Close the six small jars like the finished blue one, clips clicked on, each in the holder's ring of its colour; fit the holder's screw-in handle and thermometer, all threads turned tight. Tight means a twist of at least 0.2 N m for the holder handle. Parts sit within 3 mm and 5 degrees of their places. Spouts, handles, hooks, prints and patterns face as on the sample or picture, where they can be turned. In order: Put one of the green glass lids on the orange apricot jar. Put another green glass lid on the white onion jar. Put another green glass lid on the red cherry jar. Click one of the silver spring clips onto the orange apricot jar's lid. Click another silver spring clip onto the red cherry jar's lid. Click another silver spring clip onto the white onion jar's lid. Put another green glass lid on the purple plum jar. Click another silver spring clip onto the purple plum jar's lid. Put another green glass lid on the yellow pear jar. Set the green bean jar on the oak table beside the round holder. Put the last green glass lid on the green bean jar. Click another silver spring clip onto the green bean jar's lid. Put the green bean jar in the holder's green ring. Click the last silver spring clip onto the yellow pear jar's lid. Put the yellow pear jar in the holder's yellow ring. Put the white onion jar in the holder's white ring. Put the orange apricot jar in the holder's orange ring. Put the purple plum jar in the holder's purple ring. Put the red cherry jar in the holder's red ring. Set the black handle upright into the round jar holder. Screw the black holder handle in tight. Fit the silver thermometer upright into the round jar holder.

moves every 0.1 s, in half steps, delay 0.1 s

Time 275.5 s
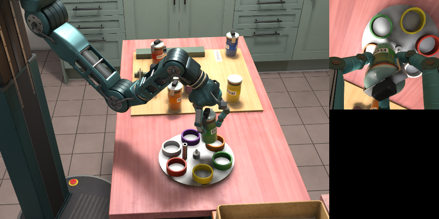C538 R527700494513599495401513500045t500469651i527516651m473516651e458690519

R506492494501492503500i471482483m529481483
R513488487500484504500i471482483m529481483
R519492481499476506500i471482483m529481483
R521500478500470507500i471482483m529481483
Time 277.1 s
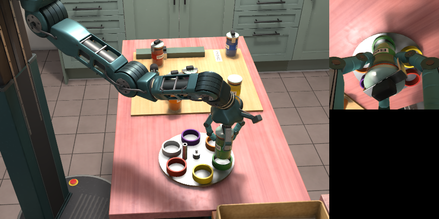C538 R539707482500600500414501448045t500469651i527516651m473516651e469665506

R500500500i471482483m529481483
R501520503i471482483m529481483
R501538503i471482483m529481483
R501536503i471482483m529481483
R500522500i471482483m529481483
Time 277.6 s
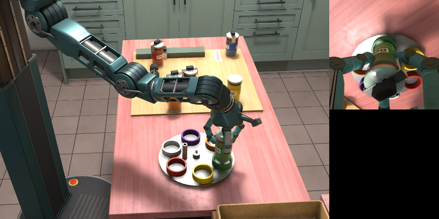C538 R539711483500600500414501448045t500469651i527516651m473516651e468667507

R500512500i471482483m529481483
R499506502i471482483m529481483
R499502502i471482483m529481483
Ri471482483m529481483
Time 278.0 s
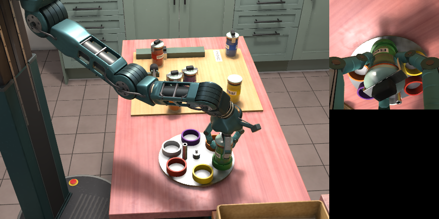C538 R539715483500600500414501449045t500469651i527516651m473516651e468668507

Ri471482483m529481483
Ri471482483m529481483
Rt500518493i477486489m523485489
R498500499t500506498i492495497m508495497
Rt500499500i501500500m499500500
Rt500499500
R499500502t500499500i501501500m499501500
R499498502t500498500i501501500m499501500
R500498500t500494500i505503500m495503500
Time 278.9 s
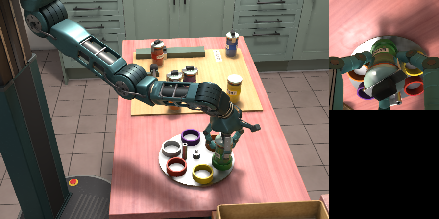C538 R539715483501600500414501449050t500467652i529517652m471517652e468668507

R500498500t500491500i508505500m492504500
R500496500i507504501
Rt500496501
R500496500m498501501
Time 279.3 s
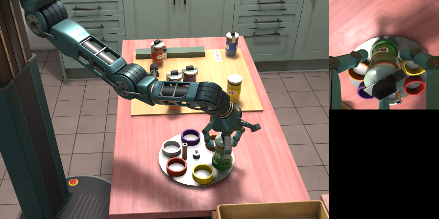C538 R539715483501600500414501449066t500458652i536521652m464521652e468668507

hold
R500490500
R500460500
R500428500
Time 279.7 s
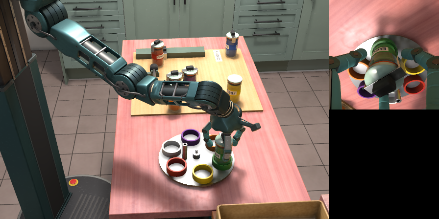C538 R539714483500600500414501449070t500457653i537522653m462522653e468667507

R500424500
R499440502
R500466500
hold
